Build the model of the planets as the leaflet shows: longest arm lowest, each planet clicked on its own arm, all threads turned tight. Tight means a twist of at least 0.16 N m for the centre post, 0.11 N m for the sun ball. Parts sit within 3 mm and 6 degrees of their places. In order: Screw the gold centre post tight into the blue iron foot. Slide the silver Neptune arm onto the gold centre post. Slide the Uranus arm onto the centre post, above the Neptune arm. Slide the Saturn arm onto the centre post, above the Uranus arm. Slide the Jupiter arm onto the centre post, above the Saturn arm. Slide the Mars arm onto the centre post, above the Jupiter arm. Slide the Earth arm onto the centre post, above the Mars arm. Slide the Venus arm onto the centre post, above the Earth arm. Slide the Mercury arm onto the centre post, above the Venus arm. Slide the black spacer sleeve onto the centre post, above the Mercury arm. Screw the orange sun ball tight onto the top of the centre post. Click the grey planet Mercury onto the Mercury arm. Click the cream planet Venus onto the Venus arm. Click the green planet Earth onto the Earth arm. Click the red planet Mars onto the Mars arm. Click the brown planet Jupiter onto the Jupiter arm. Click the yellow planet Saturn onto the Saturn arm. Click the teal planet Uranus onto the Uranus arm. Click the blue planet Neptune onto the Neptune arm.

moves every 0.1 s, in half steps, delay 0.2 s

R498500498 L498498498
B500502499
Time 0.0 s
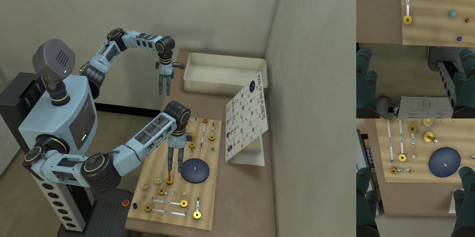C545 R494721419500600500514500599112t519434631i519566631m481566631r481434631e439675366 L480725532500600500486500401112t519566631i519434631m481434631r481566631e418689574

B501508498
B502517495
R498498504 B504525493
B505533490
B506541488
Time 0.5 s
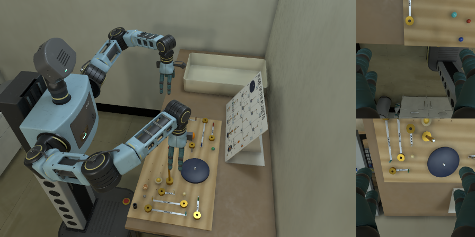C545 R494721421500600500515500599112t519434631i519566631m481566631r481434631e439675369 L481725534500600500485500401112t519566631i519434631m481434631r481566631e420688576

B506548486
B507553485
B508558484
B509561482
B509564481
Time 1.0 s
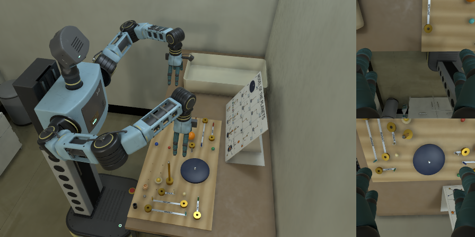C545 R500721438500600500520500598112t519434631i519566631m481566631r481434631e441675387 L492725552500600500481500402112t519566631i519434631m481434631r481566631e431688595

L498500500 B509565481
B509566481
B509564481
B509562482
B508559483
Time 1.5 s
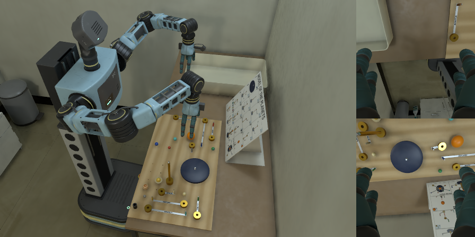C545 R508721462500600500526500597112t519434631i519566631m481566631r481434631e446675414 L508725576500600500474500403112t519566631i519434631m481434631r481566631e450689622

B508555484
B507550486
B506543488
B505536490
B504528492
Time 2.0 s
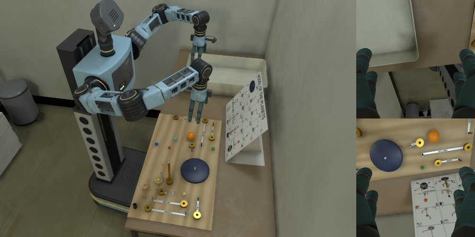C545 R517721482500600500532500595112t519434631i519566631m481566631r481434631e453675438 L523725596500600500469500405112t519566631i519434631m481434631r481566631e469688646

B502520494
B501511496
hold
hold
hold
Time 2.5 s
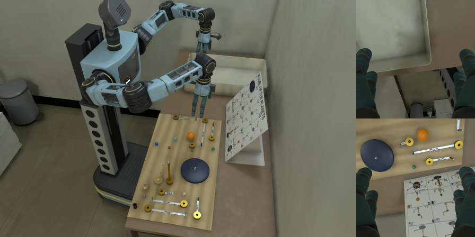C545 R521721489500600500534500594112t519434631i519566631m481566631r481434631e456675448 L530725603500600500466500406112t519566631i519434631m481434631r481566631e478688656

hold
hold
hold
hold
hold
